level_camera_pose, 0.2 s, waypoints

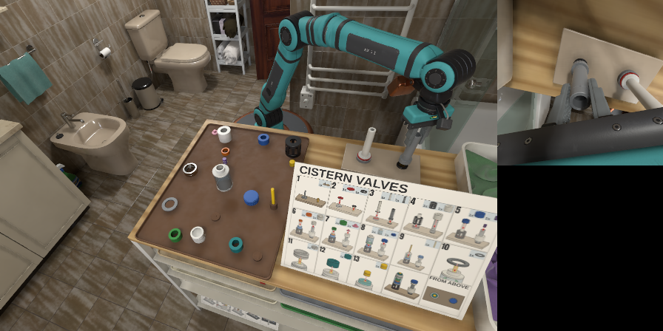R 431 599 586, 0 100 0, -99 0 -14, 25. Base. Camera 737, -8 74 66, 99 11 0
R608650397500600500401500486025 B500500500

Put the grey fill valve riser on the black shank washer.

R608651397500600500401500486014
